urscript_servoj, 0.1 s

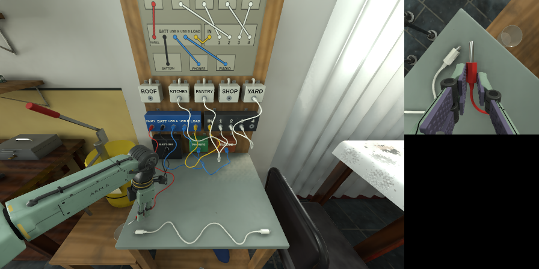R joints -94 105 90 128 -99 -94 -164, 518 227 54, -16 18 -97, 75 66 0, 15. Torso joints 609. Base. Head 0 33. Camera 245 0 579, 84 0 -54, 0 -100 0
servoj([-1.6331, 1.8389, 1.5678, 2.2302, -1.7197, -1.6445, -2.8693])
rq_move(224)
set_torso([0.609])
set_base([0.000, 0.000, 0.0000])
set_head([0.0000, 0.5700])

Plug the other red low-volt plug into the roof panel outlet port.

servoj([-1.5874, 1.8825, 1.4803, 2.1678, -1.7879, -1.6992, -2.6870])
rq_move(255)
set_head([0.0012, 0.5700])
